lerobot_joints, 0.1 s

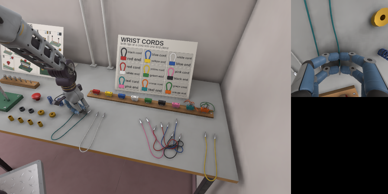R joints -54 27 118 -2 33 -63, 607 388 3, 4 2 -100, -47 88 0, 0, tips 18 -7 130, 18 6 130, -18 9 130, -18 -9 130. Torso joints 299. Camera 601 -259 622, 38 63 -67, 87 -49 3
{"j1.pos": -53.5, "j2.pos": 27.1, "j3.pos": 117.8, "j4.pos": -2.2, "j5.pos": 33.1, "j6.pos": -62.9, "grip.pos": 0, "thumb_x.pos": 18.3, "thumb_y.pos": -7.2, "thumb_z.pos": 130.3, "index_x.pos": 18.4, "index_y.pos": 5.7, "index_z.pos": 130.2, "middle_x.pos": -18.4, "middle_y.pos": 9.2, "middle_z.pos": 130.2, "ring_x.pos": -18.4, "ring_y.pos": -9.0, "ring_z.pos": 130.5, "t1.pos": 299.5}

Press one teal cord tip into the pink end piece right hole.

{"j1.pos": -53.5, "j2.pos": 26.9, "j3.pos": 117.7, "j4.pos": -2.2, "j5.pos": 33.4, "j6.pos": -62.9, "grip.pos": 0, "thumb_x.pos": 18.3, "thumb_y.pos": -2.2, "thumb_z.pos": 127.8, "index_x.pos": 18.4, "index_y.pos": -1.6, "index_z.pos": 126.1, "middle_x.pos": -18.4, "middle_y.pos": 1.7, "middle_z.pos": 126.2, "ring_x.pos": -18.4, "ring_y.pos": -1.6, "ring_z.pos": 126.5, "t1.pos": 299.5}
